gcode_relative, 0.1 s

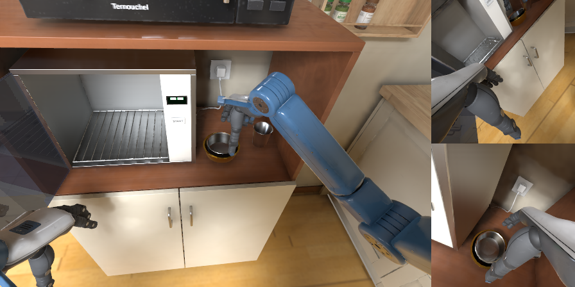R 747 -7 904, 1 17 -99, 100 -5 1, 136, tips 22 -15 175, 33 145 178, 9 148 178, -14 57 92, -31 56 83. L 424 439 815, 1 0 -100, -94 34 -1, 136, tips 21 16 175, 30 -149 177, 6 -149 178, -18 -150 173, -40 -147 146. Camera 166 146 1445, 70 -13 -71, -12 -99 6

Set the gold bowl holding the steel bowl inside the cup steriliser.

T1 G91 G1 X-1.4 Y-2.4 Z-1.6 A2.6 B-0.3 C-2.1 S136.0
